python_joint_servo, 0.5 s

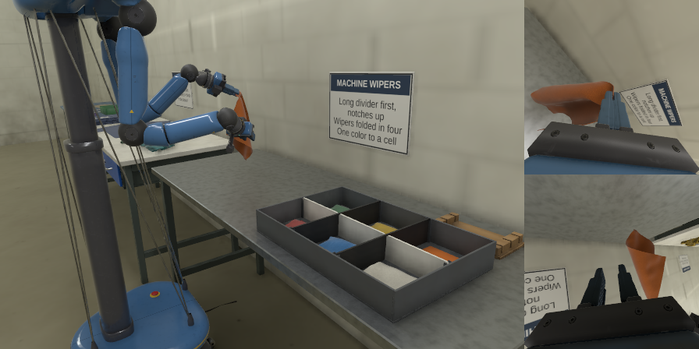R joints 20 -16 116 55 -69 -65, 473 -175 218, 68 57 -47, -64 77 0, 26. L joints -30 -1 131 -24 -69 -110, 539 44 379, 90 -9 -42, 26 -67 70, 2. Torso joints 815. Base. Camera -255 -1512 512, 48 83 -29, 86 -52 -5
right.servo_j([0.342, -0.273, 2.027, 0.956, -1.206, -1.137])
right.gripper.move(0.026)
left.servo_j([-0.530, -0.012, 2.288, -0.416, -1.209, -1.920])
left.gripper.move(0.002)
torso.move(0.815)
base.move(0.000, 0.000, 0.000)

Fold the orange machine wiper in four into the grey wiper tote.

left.servo_j([-0.530, -0.012, 2.288, -0.416, -1.209, -1.921])
left.gripper.move(0.000)
